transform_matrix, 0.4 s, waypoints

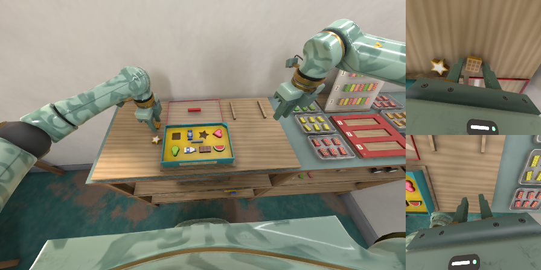R 452 -293 147, 0 0 -100, 25 -97 0, 25. L 535 171 35, 0 0 -100, 98 -18 0, 45. Base. Camera 159 -5 488, 56 -4 -83, -7 -100 0
right matrix: 0.969 0.248 0.003 0.452 0.248 -0.969 0.000 -0.293 0.003 0.000 -1.000 0.147; gripper: 0.025
left matrix: 0.176 0.984 0.004 0.535 0.984 -0.176 0.005 0.171 0.005 0.004 -1.000 0.035; gripper: 0.045
base: 0.000 0.000 0.000

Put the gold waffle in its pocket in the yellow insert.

right matrix: 0.967 0.256 0.002 0.453 0.256 -0.967 0.003 -0.293 0.003 -0.002 -1.000 0.147
left matrix: 0.175 0.984 0.004 0.536 0.984 -0.175 0.004 0.171 0.005 0.003 -1.000 0.034; gripper: 0.025
